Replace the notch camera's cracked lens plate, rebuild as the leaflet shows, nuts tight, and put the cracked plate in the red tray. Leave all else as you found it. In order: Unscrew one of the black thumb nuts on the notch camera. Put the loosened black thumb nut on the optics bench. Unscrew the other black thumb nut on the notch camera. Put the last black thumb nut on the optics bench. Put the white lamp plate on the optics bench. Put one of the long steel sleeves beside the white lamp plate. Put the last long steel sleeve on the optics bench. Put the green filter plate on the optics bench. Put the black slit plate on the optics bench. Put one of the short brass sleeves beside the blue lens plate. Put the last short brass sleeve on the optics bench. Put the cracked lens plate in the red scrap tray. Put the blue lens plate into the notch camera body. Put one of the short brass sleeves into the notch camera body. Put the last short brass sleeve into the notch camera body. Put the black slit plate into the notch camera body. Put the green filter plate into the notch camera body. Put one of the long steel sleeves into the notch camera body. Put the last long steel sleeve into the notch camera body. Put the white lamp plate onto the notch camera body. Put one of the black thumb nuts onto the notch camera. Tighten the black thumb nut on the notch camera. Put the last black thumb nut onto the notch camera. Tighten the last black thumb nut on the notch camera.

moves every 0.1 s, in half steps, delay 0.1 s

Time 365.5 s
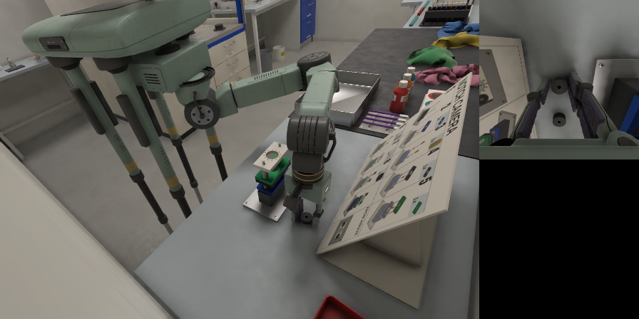C539 R516627340500600500421500561032e540574427

hold
hold
R500500500500500500495
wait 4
R500488500
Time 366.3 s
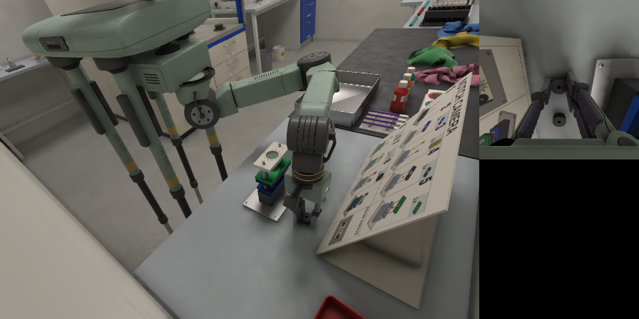C539 R516627340500600500421500561026e540574427

R500470500
R500434500
R499402502500496500500
R493388506500474500500
